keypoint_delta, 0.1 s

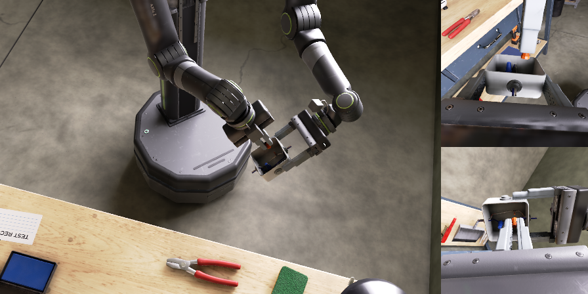R 183 1034 611, 55 83 -4, 76 -49 42, 7. L 226 1072 602, -77 50 -41, -32 25 91, 85. Camera 1117, 6 87 50, 100 -7 0

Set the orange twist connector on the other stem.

R501503500507496503496503497 L500500500503497491497502509
